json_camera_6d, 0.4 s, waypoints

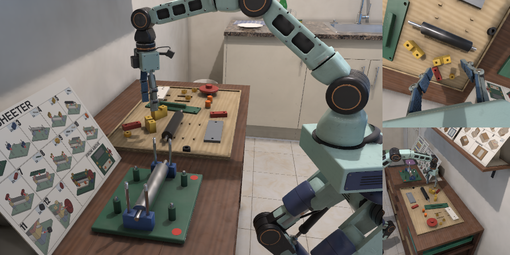R -148 -92 1163, 1 90 43, 42 39 -82, 86. Base. Camera 548, -1 -90 -44
{"arm": {"position": [-0.148, -0.092, 1.163], "rotation": [0.907, -0.187, 0.377, 0.421, 0.390, -0.819], "gripper": 0.086}, "base": [0.000, 0.000, 0.000]}

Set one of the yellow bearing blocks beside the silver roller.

{"arm": {"position": [-0.150, -0.082, 1.188], "rotation": [0.926, -0.165, 0.339, 0.377, 0.406, -0.833], "gripper": 0.086}, "base": [0.000, 0.000, 0.000]}
